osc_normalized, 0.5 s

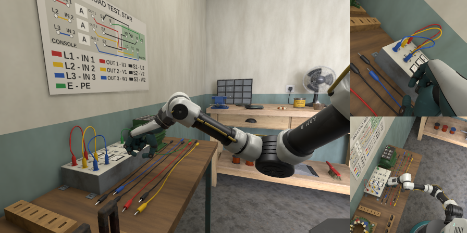R 548 -374 76, 16 3 -99, 98 13 16, 8, tips 18 31 106, 18 63 108, 7 44 74, -10 40 66, -21 39 60. Base. Camera 291 123 306, 25 -95 -17, -97 -25 -2

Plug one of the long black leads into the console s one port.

[-0.266, 0.282, -0.139, 0.437, 0.171, -0.281, 0.83, 0.000, 0.000, 0.000, 0.000, 0.000, 0.000, 0.000, 0.000, 0.000, 0.000, 0.000, 0.000, 0.000, 0.000, 0.000, 0.000, 0.000, 0.000]
